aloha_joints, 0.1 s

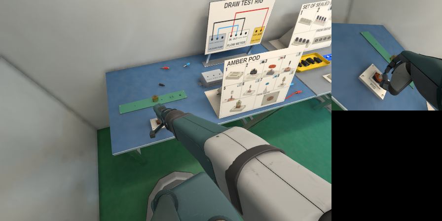R joints -88 13 126 1 1, 65 497 51, 0 6 -100, 5 100 5, 1, tips 18 34 107, 19 55 108, 7 44 68. Torso joints 491. Base. Head 64 60. Camera -31 232 625, 22 44 -87, 90 -44 0
[-1.529, 0.224, 2.207, 0.010, 0.009, 0.01, 0.018, 0.034, 0.107, 0.019, 0.055, 0.108, 0.007, 0.044, 0.068, 0.491, 0.000, 0.000, 0.000, 1.115, 1.055]

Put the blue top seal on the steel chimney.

[-1.530, 0.225, 2.207, 0.008, 0.009, 0.14, 0.017, 0.021, 0.118, 0.017, 0.073, 0.122, 0.005, 0.048, 0.092, 0.491, 0.000, 0.000, 0.000, 1.113, 1.054]
